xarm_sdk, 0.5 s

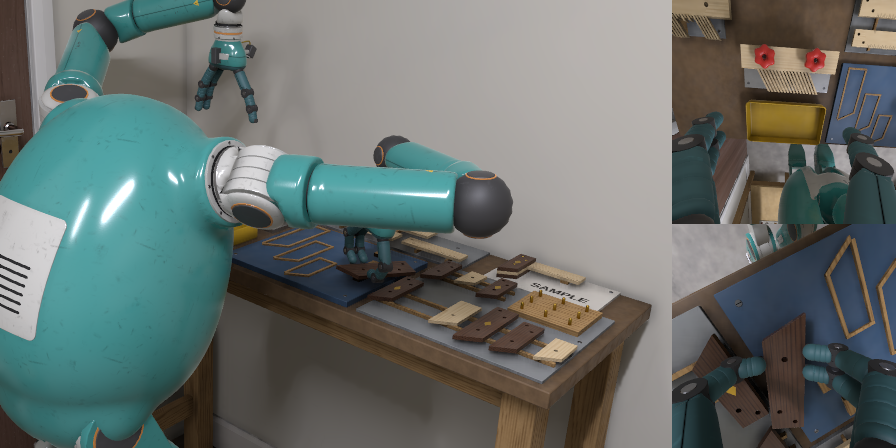R 357 -237 23, 0 21 -98, 42 89 19, 35, tips 0 -26 129, 12 26 131, -12 26 131. L 439 198 237, 0 0 -100, 0 -100 0, 126, tips 0 75 145, 12 -74 147, -12 -74 147. Base. Camera -848 -1065 640, 75 56 -34, 61 -79 5
right.set_servo_cartesian([356.8, -237.3, 23.2, 169.1, -4.9, 156.0])
right.set_gripper_position(238)
right.move_thumb(0.0, -26.4, 129.3)
right.move_index(11.5, 26.0, 130.7)
right.move_middle(-11.5, 26.0, 130.6)
left.set_servo_cartesian([438.7, 198.0, 236.9, -179.8, 0.0, 0.0])
left.set_gripper_position(850)
left.move_thumb(0.0, 75.1, 145.4)
left.move_index(11.5, -74.0, 146.6)
left.move_middle(-11.5, -74.0, 146.6)
base.move(0.0, 0.0, 0.0)

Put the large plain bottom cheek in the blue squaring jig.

right.set_servo_cartesian([375.3, -167.3, 49.0, 172.2, -2.6, 162.9])
right.set_gripper_position(137)
right.move_thumb(0.0, -18.4, 126.3)
right.move_index(11.5, 19.0, 127.8)
right.move_middle(-11.5, 18.9, 127.7)
left.set_servo_cartesian([438.6, 198.0, 236.9, -179.8, 0.0, 0.0])
base.move(0.0, -0.1, 0.0)
